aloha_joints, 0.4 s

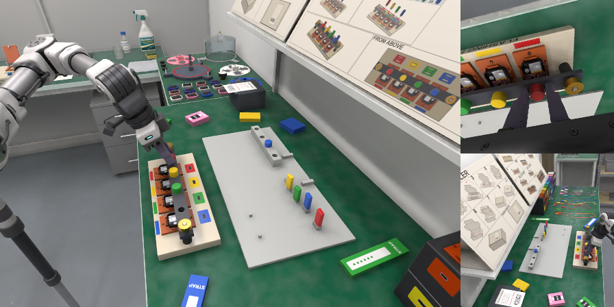R joints -79 99 77 141 93 82 115, 614 36 74, 35 1 -94, -1 100 0, 26. Torso joints 573. Base. Camera 601 -566 506, 23 77 -59, 95 -30 -2
[-1.371, 1.733, 1.347, 2.454, 1.617, 1.434, 2.009, 0.24, 0.573, 0.000, 0.000, 0.000]

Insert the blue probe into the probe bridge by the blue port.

[-1.381, 1.759, 1.270, 2.442, 1.539, 1.462, 2.024, 0.24, 0.573, 0.000, 0.000, 0.000]
